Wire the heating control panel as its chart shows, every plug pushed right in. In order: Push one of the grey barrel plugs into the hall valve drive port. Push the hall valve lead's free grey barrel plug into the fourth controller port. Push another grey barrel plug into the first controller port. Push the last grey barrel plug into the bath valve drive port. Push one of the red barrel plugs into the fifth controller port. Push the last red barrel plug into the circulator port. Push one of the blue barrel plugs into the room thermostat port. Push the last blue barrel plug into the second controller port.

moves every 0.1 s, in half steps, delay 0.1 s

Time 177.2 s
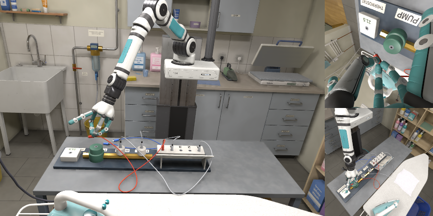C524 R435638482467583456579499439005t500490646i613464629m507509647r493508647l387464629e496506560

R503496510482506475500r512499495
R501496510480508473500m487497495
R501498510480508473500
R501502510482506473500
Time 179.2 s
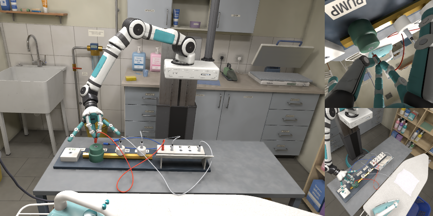C524 R436645486531553421520415451005t500490647i613464629m507508647r493509647l387464629e470532571

hold
Rm485499493
hold
Rt500500499r515496492
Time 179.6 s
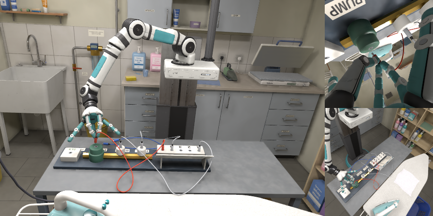C524 R436645486531553421520415451006t500489647i613464629m507508647r493509647l387464629e470532571

Rr515495492
R502498502
R502500498500500494500
R502502496501502488500
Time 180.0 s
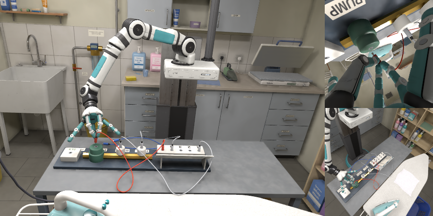C524 R436645486532553421519415451006t500489646i613464629m507508646r493509647l387464629e470533570

R500508496501502486500
R500510496501502488500t500500501r516495492
R502508498501502492500m484499494
R502502500
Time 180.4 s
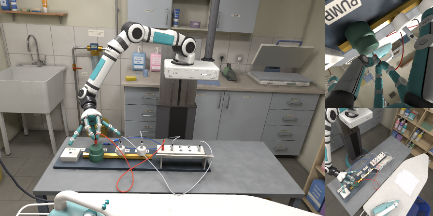C524 R436647485535550421511414450006t500489646i613464629m507508647r493509647l387464629e469538570

R502500502498500500500
Rm484499493
Rr516494491
Rm483499493
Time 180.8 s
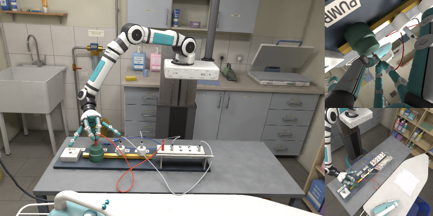C524 R436648484536550421510414450006t500489647i613464629m507508647r493509647l387464629e468538570

Rt500501500
R502500502
R502502500
R502502500
R502502502502500502500
